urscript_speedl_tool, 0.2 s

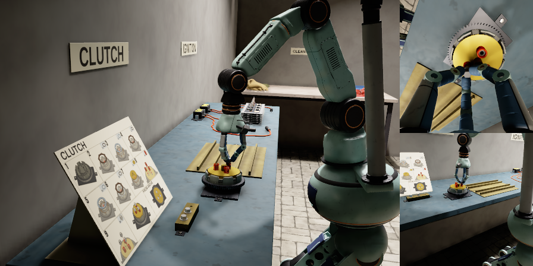R 107 378 1223, 0 100 0, -100 0 7, 10, tips 0 -11 146, 13 7 145, -11 6 146. Base. Camera 476, 1 24 97, 100 -3 0

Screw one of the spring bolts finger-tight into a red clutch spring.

speedl(in_tool([0.000, -0.001, 0.000, 0.00, 0.00, 1.96]), a=5)
rq_move(255)
set_thumb([0.000, 0.000, 0.000])
set_index([0.000, 0.000, 0.000])
set_middle([0.000, 0.000, 0.000])
set_base([0.000, 0.000, 0.00])
